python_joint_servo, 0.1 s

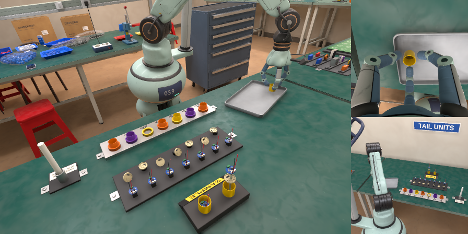R joints -35 35 95 -8 42 147, 414 305 36, 1 0 -100, -29 -96 0, 38, tips 0 -27 147, 23 14 147, -23 14 147. Torso joints 227. Base. Camera 853 -441 439, -72 40 -57, 54 84 -9
arm.servo_j([-0.607, 0.606, 1.662, -0.147, 0.733, 2.573])
arm.gripper.move(0.038)
arm.move_thumb(0.000, -0.027, 0.147)
arm.move_index(0.023, 0.014, 0.147)
arm.move_middle(-0.023, 0.014, 0.147)
torso.move(0.227)
base.move(0.000, 0.000, 0.000)

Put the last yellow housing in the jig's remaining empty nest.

arm.servo_j([-0.606, 0.610, 1.664, -0.149, 0.726, 2.575])
